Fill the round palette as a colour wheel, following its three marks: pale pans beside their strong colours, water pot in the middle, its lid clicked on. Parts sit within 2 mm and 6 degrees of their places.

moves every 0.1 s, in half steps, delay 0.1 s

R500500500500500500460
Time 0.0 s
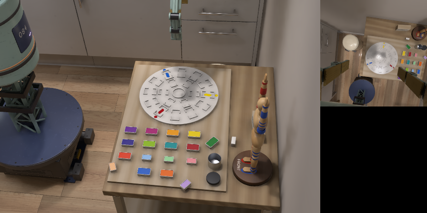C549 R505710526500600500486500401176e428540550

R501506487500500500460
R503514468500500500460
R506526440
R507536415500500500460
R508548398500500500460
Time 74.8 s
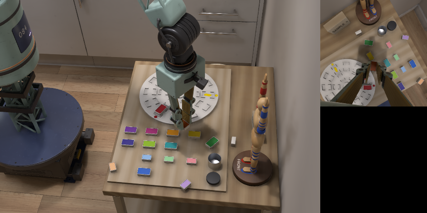C549 R505760468500600498423499437023e446580507

R525516572504538499500
R518520547504526499500
R509522523504512499500
R504522505
R499518498
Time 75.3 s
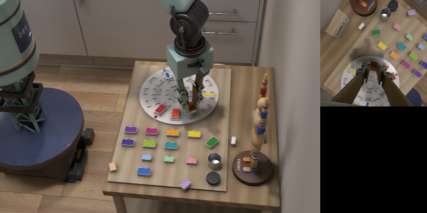C549 R511764485500600499407499463023e453582516

R499510498
R500504500
hold
hold
R500502500
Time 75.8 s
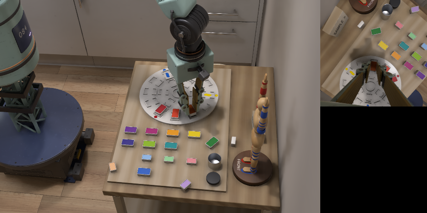C549 R511767485500600500407500463023e454584515

R502506499
R502510499
R500512500
R498510501
hold
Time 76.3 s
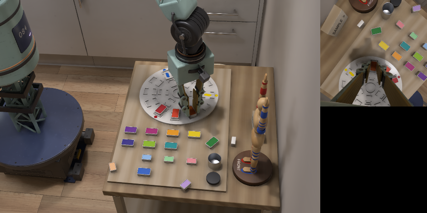C549 R511769485500600500407500463023e454585515

hold
R500502500500500500515
hold
hold
hold
hold
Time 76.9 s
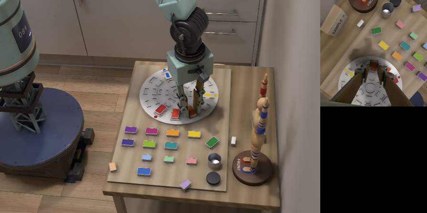C549 R511769485500600500407500462036e455585515

hold
R500496500
R500480500
R499466498500498500500
R495470491500488500500
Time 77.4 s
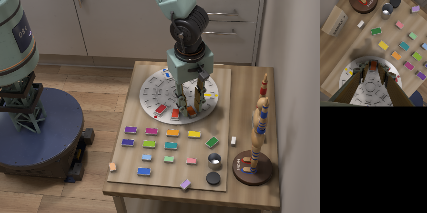C549 R511767485500600500407500462038e454584515

R489484482500476500500
R478494473501460502500
R472494467500448500500
R467496459500442500500
R467496457500438500500
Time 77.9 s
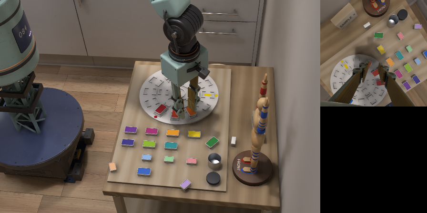C549 R506763479500600500425500434038e450580512

R469500457500438500500
R467502457498440501500
R471506463499444502500
R474506468499450502500
R482508474498464501500
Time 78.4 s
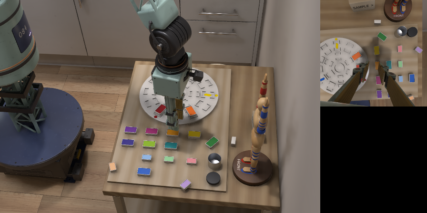C549 R498763468500600500471500404038e444580504

R487510483500476500500
R493518491500488500500
R498522499
R501516502
hold
